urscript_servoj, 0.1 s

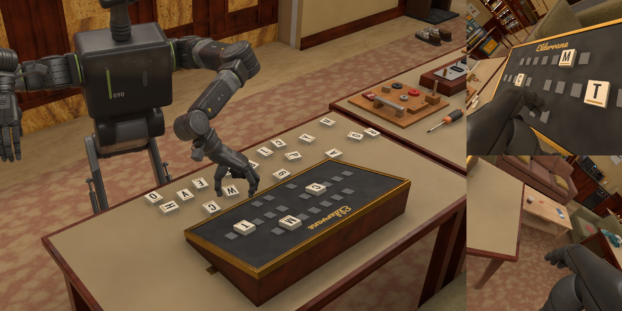R joints 125 88 -82 132 -95 93 -130, 368 -360 216, -1 0 -100, 99 -15 -1, 96, tips 15 -12 123, 21 106 124, 4 106 125, -13 107 122, -28 104 102. L joints 114 13 -114 68 79 -96 121, 631 155 102, 5 1 -100, -36 -93 -3, 67, tips 15 -6 124, 24 -88 126, 7 -88 126, -10 -40 66, -21 -39 59. Torso joints 206. Base. Camera 1721 -274 996, -78 30 -55, 36 93 0
servoj([2.1754, 1.5431, -1.4253, 2.2969, -1.6500, 1.6236, -2.2739]) # right
rq_move(0) # right
set_thumb([0.015, -0.012, 0.123]) # right
set_index([0.021, 0.106, 0.124]) # right
set_middle([0.004, 0.106, 0.125]) # right
set_ring([-0.013, 0.107, 0.122]) # right
set_little([-0.028, 0.104, 0.102]) # right
servoj([1.9980, 0.2182, -1.9936, 1.1841, 1.3728, -1.6731, 2.1111]) # left
rq_move(77) # left
set_thumb([0.015, -0.006, 0.124]) # left
set_index([0.024, -0.088, 0.126]) # left
set_middle([0.007, -0.088, 0.126]) # left
set_ring([-0.010, -0.040, 0.066]) # left
set_little([-0.021, -0.039, 0.059]) # left
set_torso([0.206])
set_base([0.000, 0.000, 0.0000])

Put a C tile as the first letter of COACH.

servoj([2.1761, 1.5428, -1.4246, 2.2981, -1.6494, 1.6247, -2.2727]) # right
servoj([1.9375, 0.1277, -1.9595, 1.1052, 1.5091, -1.8540, 2.4210]) # left
set_thumb([0.015, -0.005, 0.124]) # left
set_little([-0.022, -0.039, 0.058]) # left
set_base([0.000, 0.000, -0.0003])
